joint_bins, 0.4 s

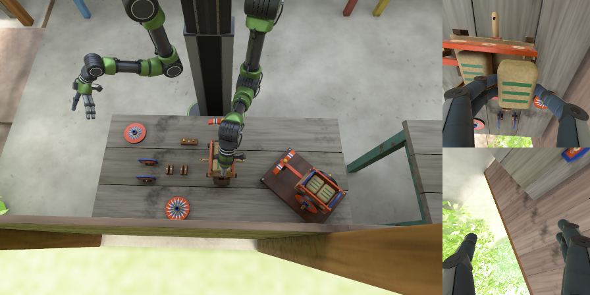R joints 67 -12 132 0 -72 -100, 334 -577 262, 78 -20 -59, 46 83 32, 126, tips 0 -75 146, 12 74 147, -12 74 147. L joints -15 10 110 -4 -79 -162, 558 82 204, 0 -14 -99, 100 1 0, 53, tips 0 35 145, 12 -35 146, -12 -35 146. Torso joints 728. Base. Camera 882 108 1302, -35 -3 -94, -3 100 -2

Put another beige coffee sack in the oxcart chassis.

128 128 128 128 128 128 255 128 128 128 128 128 128 128 128 128 128 122 114 129 148 128 77 128 128 128 128 128 128 128 128 128 128 128 128 128
